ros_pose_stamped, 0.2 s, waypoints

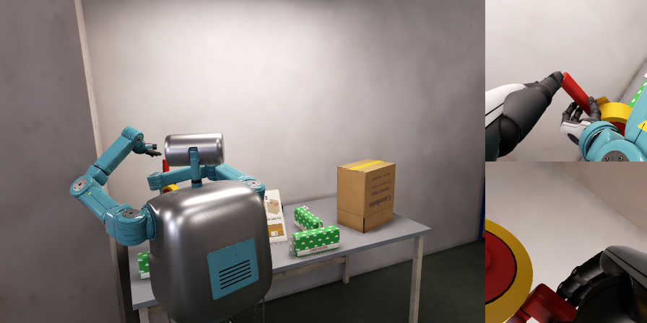R 669 -120 1190, 47 -87 -12, 88 46 7, 16, tips 15 28 124, 23 59 126, 6 60 125. L 527 6 1282, 17 -12 -98, -80 56 -21, 31, tips 56 -104 74, 27 -145 95, 4 -154 102. Base. Camera -940 504 1607, 80 -56 -21, -58 -81 -5
right_pose: {position: {x: 0.6690, y: -0.1199, z: 1.1904}, orientation: {x: 0.406, y: 0.629, z: -0.321, w: 0.580}}
right_gripper: {position: 0.0161}
right_thumb: {thumb_x: 0.0152, thumb_y: 0.0284, thumb_z: 0.1243}
right_index: {index_x: 0.0235, index_y: 0.0593, index_z: 0.1256}
right_middle: {middle_x: 0.0059, middle_y: 0.0598, middle_z: 0.1252}
left_pose: {position: {x: 0.5265, y: 0.0056, z: 1.2818}, orientation: {x: -0.458, y: 0.883, z: -0.093, w: 0.049}}
left_gripper: {position: 0.0306}
left_thumb: {thumb_x: 0.0556, thumb_y: -0.1038, thumb_z: 0.0741}
left_index: {index_x: 0.0270, index_y: -0.1452, index_z: 0.0952}
left_middle: {middle_x: 0.0043, middle_y: -0.1537, middle_z: 0.1016}
base: {forward: 0.0000, left: 0.0000, turn_left: 0.000}

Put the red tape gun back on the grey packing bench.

right_pose: {position: {x: 0.6681, y: -0.1223, z: 1.1527}, orientation: {x: 0.424, y: 0.636, z: -0.324, w: 0.558}}
right_gripper: {position: 0.0012}
right_thumb: {thumb_x: 0.0136, thumb_y: 0.0552, thumb_z: 0.1144}
right_index: {index_x: 0.0222, index_y: 0.0474, index_z: 0.1209}
right_middle: {middle_x: 0.0051, middle_y: 0.0476, middle_z: 0.1198}
left_pose: {position: {x: 0.5264, y: 0.0057, z: 1.2818}, orientation: {x: -0.458, y: 0.883, z: -0.093, w: 0.049}}
left_thumb: {thumb_x: 0.0557, thumb_y: -0.1037, thumb_z: 0.0741}
left_index: {index_x: 0.0269, index_y: -0.1447, index_z: 0.0959}
base: {forward: -0.0001, left: -0.0002, turn_left: 0.000}
